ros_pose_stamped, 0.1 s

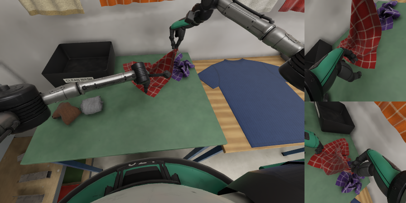R 614 -206 1089, 0 0 -100, 78 63 0, 0, tips 14 41 125, 25 50 125, 7 51 126, -10 42 57, -22 41 52. L 513 -43 927, 0 0 -100, -100 10 0, 38, tips 15 -20 124, 23 -73 125, 6 -73 125, -9 -40 66, -21 -39 60. Base. Head -9 54. Camera 81 -11 1423, 56 -9 -83, -15 -99 0
right_pose: {position: {x: 0.6140, y: -0.2064, z: 1.0889}, orientation: {x: 0.430, y: 0.903, z: 0.000, w: 0.002}}
right_gripper: {position: 0.0000}
right_thumb: {thumb_x: 0.0145, thumb_y: 0.0405, thumb_z: 0.1253}
right_index: {index_x: 0.0247, index_y: 0.0496, index_z: 0.1254}
right_middle: {middle_x: 0.0067, middle_y: 0.0515, middle_z: 0.1256}
right_ring: {ring_x: -0.0098, ring_y: 0.0420, ring_z: 0.0573}
right_little: {little_x: -0.0217, little_y: 0.0414, little_z: 0.0520}
left_pose: {position: {x: 0.5127, y: -0.0434, z: 0.9269}, orientation: {x: -0.672, y: 0.740, z: 0.001, w: 0.000}}
left_gripper: {position: 0.0379}
left_thumb: {thumb_x: 0.0149, thumb_y: -0.0205, thumb_z: 0.1243}
left_index: {index_x: 0.0233, index_y: -0.0735, index_z: 0.1253}
left_middle: {middle_x: 0.0062, middle_y: -0.0732, middle_z: 0.1254}
left_ring: {ring_x: -0.0095, ring_y: -0.0404, ring_z: 0.0660}
left_little: {little_x: -0.0214, little_y: -0.0393, little_z: 0.0596}
base: {forward: 0.0000, left: 0.0000, turn_left: 0.000}
head: {pan: -0.150, tilt: 0.950}

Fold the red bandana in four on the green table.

right_pose: {position: {x: 0.6140, y: -0.2063, z: 1.0891}, orientation: {x: 0.430, y: 0.903, z: 0.000, w: 0.002}}
right_gripper: {position: 0.0002}
right_thumb: {thumb_x: 0.0153, thumb_y: 0.0510, thumb_z: 0.1221}
right_index: {index_x: 0.0227, index_y: 0.0444, index_z: 0.1235}
right_middle: {middle_x: 0.0061, middle_y: 0.0467, middle_z: 0.1233}
right_ring: {ring_x: -0.0099, ring_y: 0.0416, ring_z: 0.0575}
right_little: {little_x: -0.0214, little_y: 0.0414, little_z: 0.0520}
left_pose: {position: {x: 0.5121, y: -0.0482, z: 0.9262}, orientation: {x: -0.685, y: 0.728, z: 0.002, w: 0.000}}
left_gripper: {position: 0.0378}
left_thumb: {thumb_x: 0.0150, thumb_y: -0.0205, thumb_z: 0.1243}
left_index: {index_x: 0.0235, index_y: -0.0730, index_z: 0.1255}
left_ring: {ring_x: -0.0095, ring_y: -0.0404, ring_z: 0.0661}
left_little: {little_x: -0.0212, little_y: -0.0395, little_z: 0.0593}
base: {forward: 0.0002, left: -0.0001, turn_left: 0.000}
